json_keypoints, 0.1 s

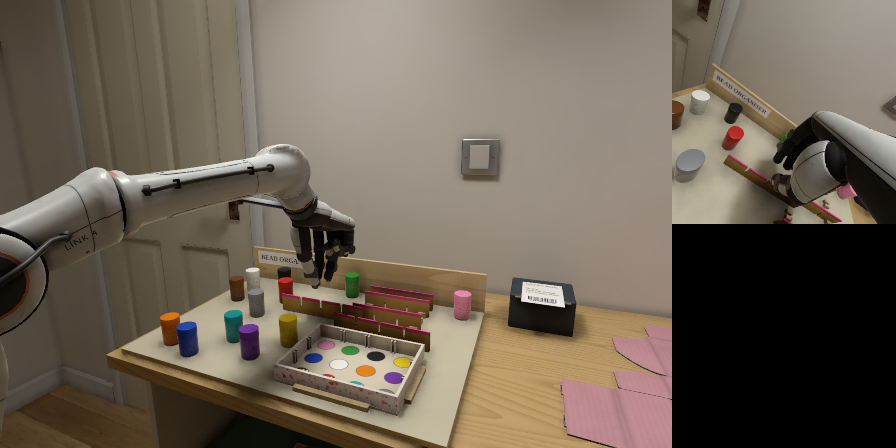R 707 -75 109, 11 0 -99, 99 0 11, 15, tips 21 48 176, 34 85 178, 9 85 177, -14 57 94, -30 56 84. Base. Camera -26 -471 410, 88 42 -22, 43 -90 -2
{"arm": {"points": [693.7, -75.2, 228.1, 689.7, -75.4, 106.9, 725.0, -75.4, 110.9], "thumb": [21.0, 48.1, 176.3], "index": [33.7, 84.7, 177.9], "middle": [8.6, 85.0, 177.4], "ring": [-14.0, 57.3, 93.5], "little": [-30.3, 55.9, 84.2]}, "base": [0.0, 0.0, 0.000]}

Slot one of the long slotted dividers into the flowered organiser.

{"arm": {"points": [693.9, -75.8, 219.7, 689.6, -76.0, 98.4, 725.5, -76.0, 102.5], "thumb": [21.0, 47.3, 176.5], "index": [33.7, 84.9, 178.0], "middle": [8.6, 85.2, 177.5], "ring": [-14.3, 57.3, 92.8], "little": [-30.0, 55.8, 84.3]}}
